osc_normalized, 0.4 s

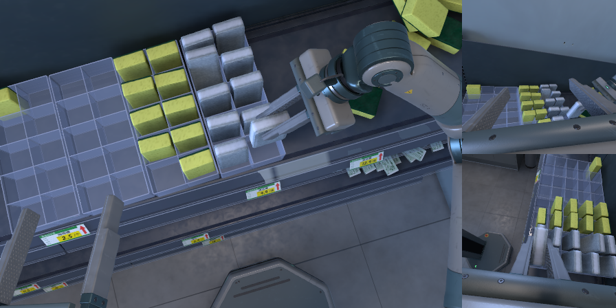R 591 -59 1399, -2 58 -82, 100 3 0, 25. L 503 249 1613, 87 -33 -38, -17 -90 40, 128. Camera 416 57 2171, 18 -5 -98, -28 -96 -1

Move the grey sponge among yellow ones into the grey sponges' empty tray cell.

[0.001, 0.004, -0.011, 0.000, 0.000, 0.000, 0.65, 0.003, 0.008, -0.002, 0.000, 0.000, 0.000, -1.00]
